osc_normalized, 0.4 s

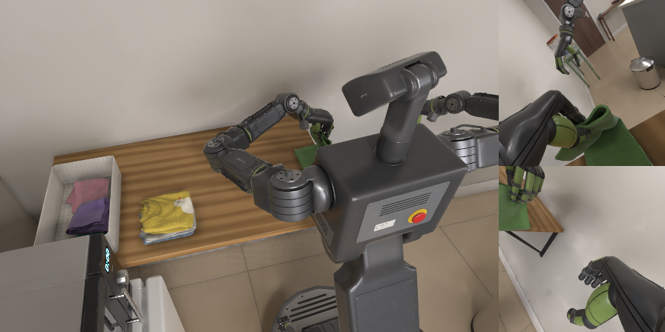R 418 -387 1000, 21 10 -97, 89 40 23, 53, tips 15 13 125, 21 81 125, 4 80 125, -12 81 122, -28 83 110. L 443 -84 1001, -2 -20 -98, 5 98 -20, 1, tips 14 -37 126, 19 -52 126, 4 -53 127, -13 -47 122, -28 -49 109. Base. Camera -444 442 1863, 68 -19 -71, -29 -95 -3

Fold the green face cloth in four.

[0.000, 0.000, 0.000, 0.000, 0.000, 0.000, -0.10, 0.000, 0.000, 0.000, 0.000, 0.000, 0.000, 0.000, 0.000, 0.000, 0.000, 0.000, 0.000, 0.000, 0.000, 0.000, 0.005, 0.121, -0.063, -0.158, 0.009, -0.012, 1.00, 0.000, 0.000, 0.000, 0.000, 0.000, 0.000, 0.000, 0.000, 0.000, 0.000, 0.000, 0.000, 0.000, 0.000, 0.000, 0.000, 0.000, 0.000]
